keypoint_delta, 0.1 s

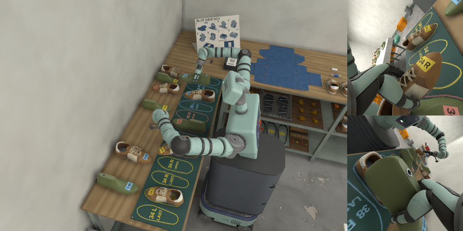R 180 1231 1584, -20 98 6, -29 0 -96, 61, tips 13 5 105, 18 77 106, 4 79 105. L 9 1230 952, 27 96 12, -37 -1 93, 58, tips 13 -6 105, 18 -76 106, 3 -76 106. Base. Camera 1348, 1 72 70, 100 -1 0

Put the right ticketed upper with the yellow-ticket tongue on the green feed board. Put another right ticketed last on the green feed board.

R534499514497499486506500515t502540491i499473498m501486498 L504500487533501464481499483t500493500i500504500m500501500 B500500500
